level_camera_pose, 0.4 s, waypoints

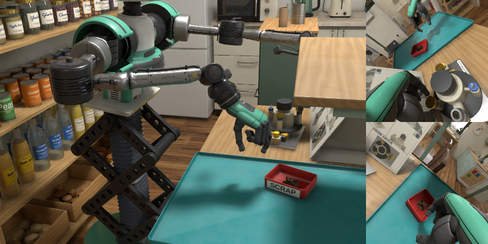R 160 455 877, 0 100 -1, 96 0 -30, 24, tips 15 19 125, 15 75 125, 6 43 74, -10 40 66, -21 39 59. L 366 463 1164, 1 100 1, 28 -1 96, 17, tips 15 -24 124, 15 -69 125, 7 -44 74, -10 -40 66, -21 -39 59. Base. Camera 558, -2 39 92, 100 5 0
R540614469500600499596500470024t500500500i500500500m500500500r500500500l500500500 L591616541501600501528499596017t500500500i500500500m500500500r500500500l500500500 B500500500

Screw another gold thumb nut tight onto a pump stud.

L591616541500600500467500594017l500500499
